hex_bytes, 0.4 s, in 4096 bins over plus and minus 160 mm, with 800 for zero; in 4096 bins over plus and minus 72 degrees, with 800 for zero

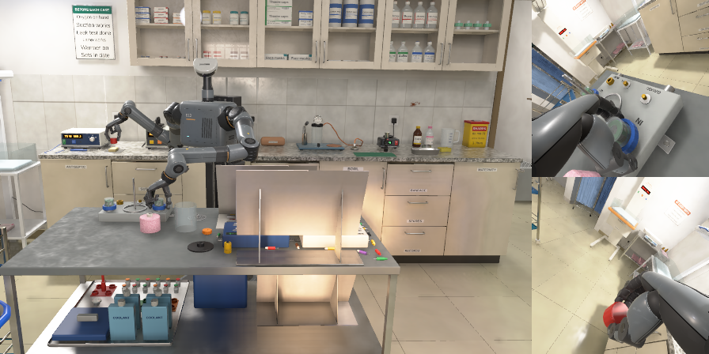R -925 433 2692, 0 100 0, -100 0 2, 32, tips 17 21 123, 26 70 125, 6 69 125, -14 43 57. L -458 592 1864, 2 100 0, 96 -2 -28, 63, tips 17 -7 124, 27 -86 125, 6 -86 125, -13 -40 66. Base. Camera 656, 0 24 97, 100 -2 0

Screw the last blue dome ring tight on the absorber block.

800800800800800800D0B8008008008008008008008008008008008008027FE7FD7F780237159D800800800800800800800800800800800800800800800
